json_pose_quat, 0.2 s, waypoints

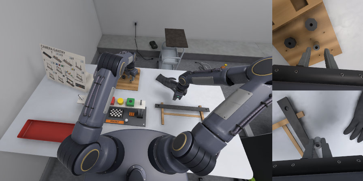R 422 -284 84, 0 0 -100, 92 -39 0, 18. L 611 44 74, -1 0 -100, -61 -79 0, 34. Base. Head 0 58. Camera 43 -1 789, 53 0 -85, 0 -100 0
{"right": {"position": [0.422, -0.284, 0.084], "rotation": [0.001, -0.833, -0.554, 0.002], "gripper": 0.018}, "left": {"position": [0.611, 0.044, 0.074], "rotation": [0.000, -0.947, 0.322, 0.003], "gripper": 0.034}, "base": [0.000, 0.000, 0.000], "head": [0.002, 1.011]}

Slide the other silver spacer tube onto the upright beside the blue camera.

{"right": {"gripper": 0.008}, "left": {"position": [0.611, 0.045, 0.074]}, "base": [0.000, 0.000, 0.001], "head": [0.002, 1.009]}
